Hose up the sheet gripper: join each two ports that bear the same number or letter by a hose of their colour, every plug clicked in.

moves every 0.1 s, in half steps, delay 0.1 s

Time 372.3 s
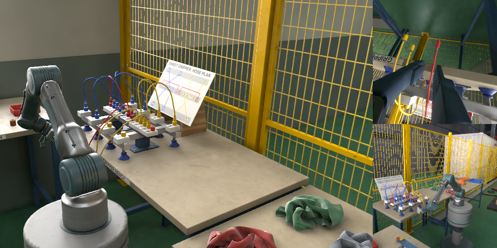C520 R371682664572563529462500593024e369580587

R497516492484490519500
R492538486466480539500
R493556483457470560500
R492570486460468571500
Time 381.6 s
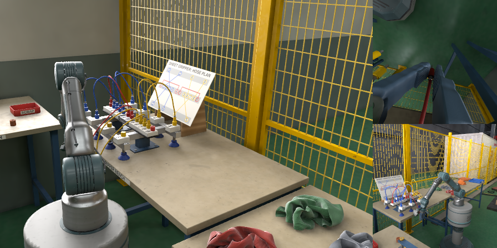C520 R376707667518597514440499580012e390577595

hold
hold
hold
R477486482
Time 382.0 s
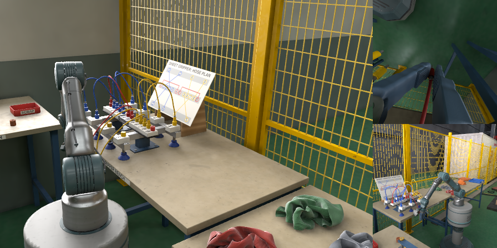C520 R376708667518597514440499580011e390577595

R460468465497498500500
R473434445489486498500
R509406437477476499500
R543392432466472505500
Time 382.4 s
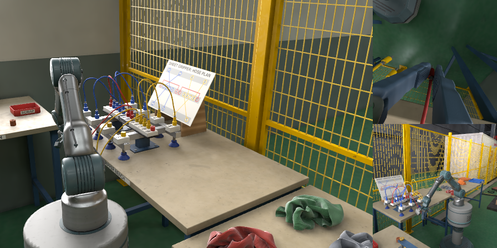C520 R372699660518598511435503576011e388572590

R560392432459474512500
R569396435457474516500
R574396439461470518500
R577396442466464517500
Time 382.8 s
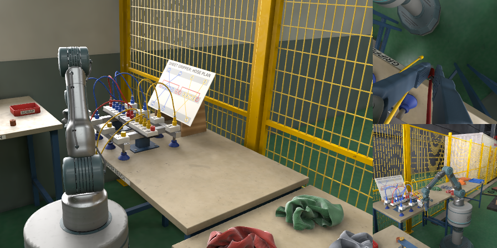C520 R384678647510599489421515560011e399561581

R579396446473460517500
R583396450481458518500
R585398454489458523500
R590402460495456528500
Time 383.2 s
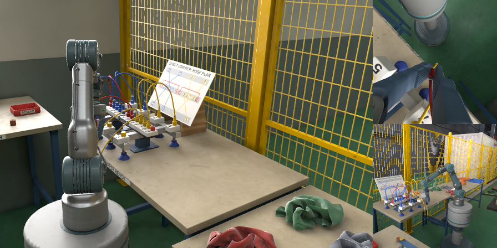C520 R400658637503597476406511534011e410553571

R595406468502456530500
R605416481512454531500
R611426494521454529500
R617440509532454524500
